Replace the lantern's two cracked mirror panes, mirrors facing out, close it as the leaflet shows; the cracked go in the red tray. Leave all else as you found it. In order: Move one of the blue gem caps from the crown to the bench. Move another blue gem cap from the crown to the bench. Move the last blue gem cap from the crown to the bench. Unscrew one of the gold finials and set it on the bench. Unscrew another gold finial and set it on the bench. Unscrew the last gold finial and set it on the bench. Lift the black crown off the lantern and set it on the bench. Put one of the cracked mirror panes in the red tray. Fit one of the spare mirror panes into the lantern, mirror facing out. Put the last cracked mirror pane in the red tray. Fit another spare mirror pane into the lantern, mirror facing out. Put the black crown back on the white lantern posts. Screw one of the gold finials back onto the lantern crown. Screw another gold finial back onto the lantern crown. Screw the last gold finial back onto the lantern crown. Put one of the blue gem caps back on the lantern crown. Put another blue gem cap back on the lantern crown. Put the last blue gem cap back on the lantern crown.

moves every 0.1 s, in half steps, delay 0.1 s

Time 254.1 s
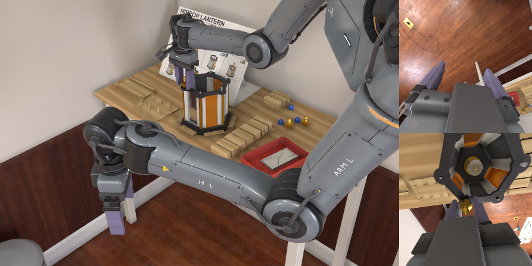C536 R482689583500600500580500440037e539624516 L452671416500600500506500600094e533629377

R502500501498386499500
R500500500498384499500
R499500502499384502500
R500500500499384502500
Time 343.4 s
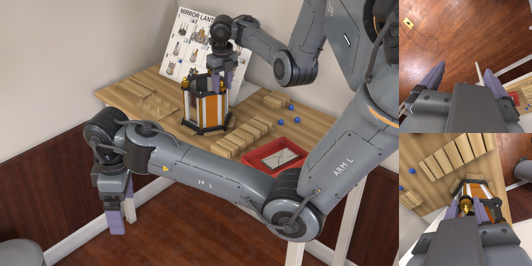C536 R514689575500600500414500450037e557633504 L452671416500600500506500600094e533629377

hold
R499500502498502499497
hold
hold
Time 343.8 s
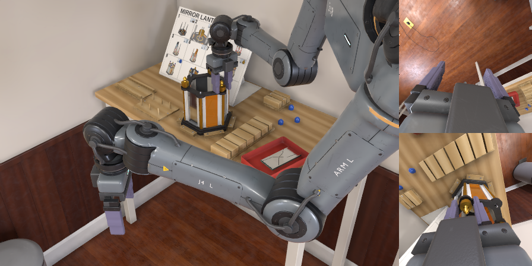C536 R514690575500600500414500450037e557633504 L452671416500600500506500600094e533629377

R501500498502500501497
R501500498502500501497
hold
R499500502500500500497
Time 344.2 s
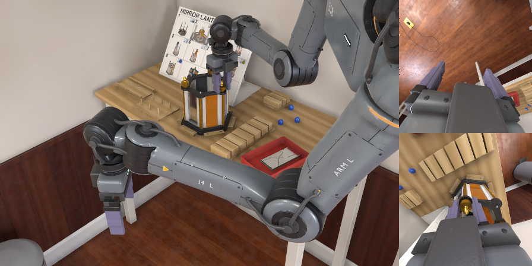C536 R514690575500600500414500450031e557633504 L452671416500600500506500600094e533629377

hold
R500500500500500500497
hold
R500500500500500500497
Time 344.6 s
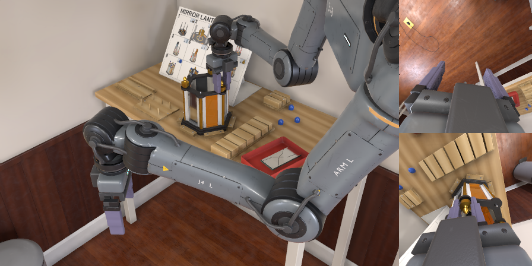C536 R514689575500600500414500450026e557633504 L452671416500600500506500600094e533629377

hold
R500500500500508500497
R500500500500550500497
R500500500500594500497
R500500500500614500497
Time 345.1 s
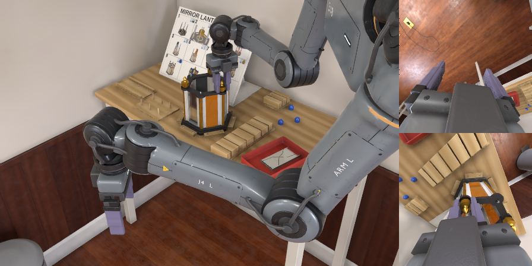C536 R514690575500600500403500474026e557633503 L452671416500600500506500600094e533629377

R500500500500618500497
R500500500500616500497
R500500500500616500497
R500500500500616500497
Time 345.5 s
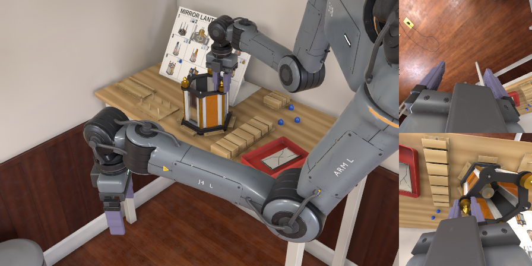C536 R514690575500600500419500559026e560634500 L452671416500600500506500600094e533629377

R500500500500616500497
R500500500500616500497
R500500500500616500497
R500500500500616500497
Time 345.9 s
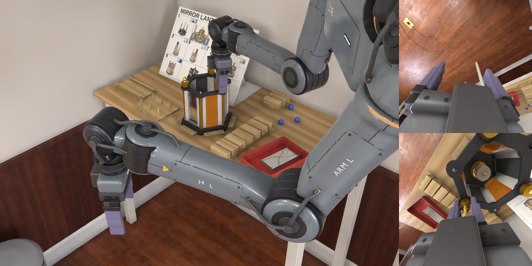C536 R514690575500600500496500600026e562634499 L452671416500600500506500600094e533629377

R500500500500616500497
R500500500500616500497
R500500500500616500500
R500500500500616500500
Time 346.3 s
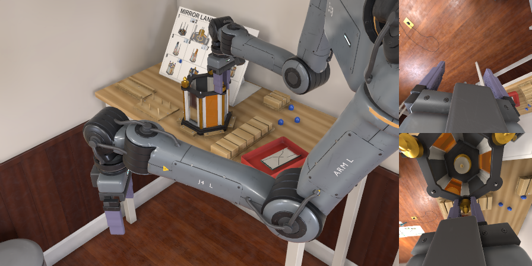C536 R514690575500600500575500566026e563634499 L452671416500600500506500600094e533629377

R500500500500616500500
R500500500500616500500e492494523
R500500500500618500500
R500500500501618498500
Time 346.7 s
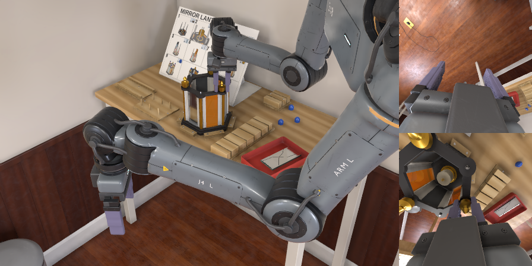C536 R514690575500600500599500483027e562634502 L452671416500600500506500600094e533629377

R500500500500608500513
R500500500500568500500
R500500500
hold
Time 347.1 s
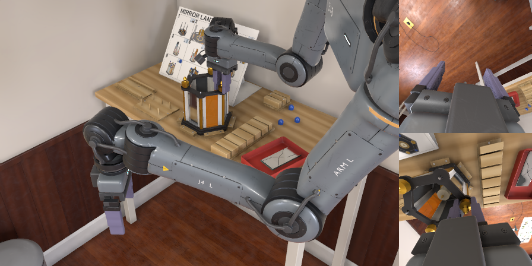C536 R514690575500600500569500428029e560632506 L452671416500600500506500600094e533629377

hold
hold
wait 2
R500492500500472500500
R500484500500442500500
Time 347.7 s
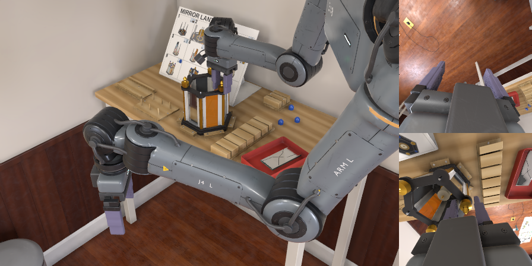C536 R514689575500600500571500430040e560632507 L452671416500600500506500600094e533629377

R500476500500420500500
R500468500500414500494
R506452500
R518442502500496500500
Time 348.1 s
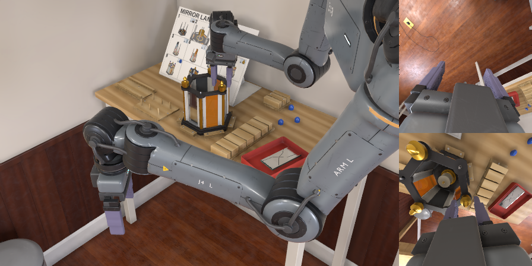C536 R514683575500600500598500479040e565633506 L452671416500600500506500600094e533629377

R548464509506504502500
R576498513513496505500
R590530511515486505500
R591546514514478503500
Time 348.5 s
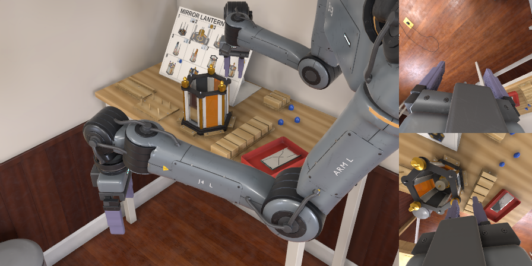C536 R526678577498600507598504481034e574633505 L452671416500600500506500600094e533629377

R591552514508470501500
R593554512501464498500
R595554509497458497500
R595554507495456496500
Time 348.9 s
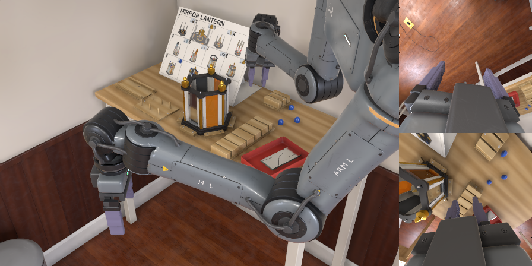C536 R547689580495599510600505506034e569636489 L452671416500600500506500600094e533629377

R593556506494454494500
R593554508494454494500
R593552508494454494500
R590556509496454494500
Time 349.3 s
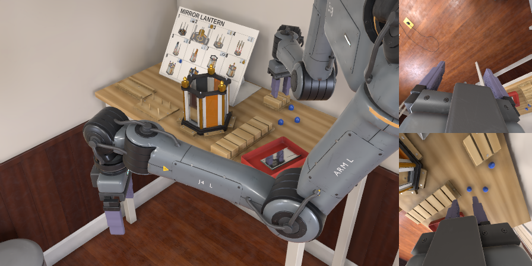C536 R567701581496600503592502540034e565635490 L452671416500600500506500600094e533629377

R578570507496458492500
R559578506498462495500
R535572502499472497500
R515556501501484498500
